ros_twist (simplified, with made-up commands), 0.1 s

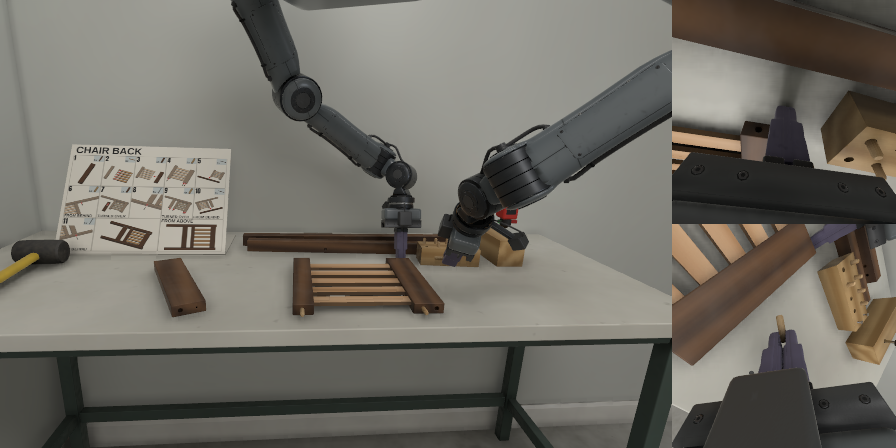R 190 -183 87, 59 28 -76, 78 3 62, 6. L 346 -37 18, -23 -13 -97, 50 -87 0, 0. Base. Camera -615 -281 349, 88 40 -25, 42 -91 4

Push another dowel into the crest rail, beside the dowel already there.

right_twist: {linear: {x: -0.134, y: -0.017, z: -0.020}, angular: {x: 0.47, y: 0.57, z: -1.03}}
right_gripper: {position: 0.000}
left_twist: {linear: {x: 0.000, y: 0.000, z: 0.000}, angular: {x: 0.00, y: 0.00, z: 0.00}}
left_gripper: {position: 0.000}
cmd_vel: {linear: {x: 0.000, y: 0.000}, angular: {z: 0.00}}
